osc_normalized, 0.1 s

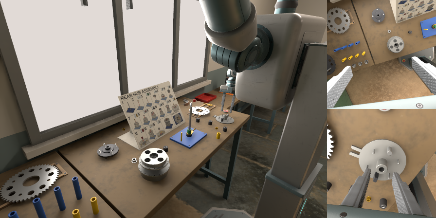R 392 -314 72, -13 28 -95, -91 -41 0, 46. L 353 489 650, 0 0 -100, 0 -100 0, 128. Base. Camera -228 752 579, 71 -58 -40, -63 -78 1

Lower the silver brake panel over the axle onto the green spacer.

[0.000, 0.002, -0.036, 0.000, 0.000, 0.000, 0.28, 0.000, 0.000, 0.000, 0.000, 0.000, 0.000, -1.00, 0.000, 0.000, 0.000]
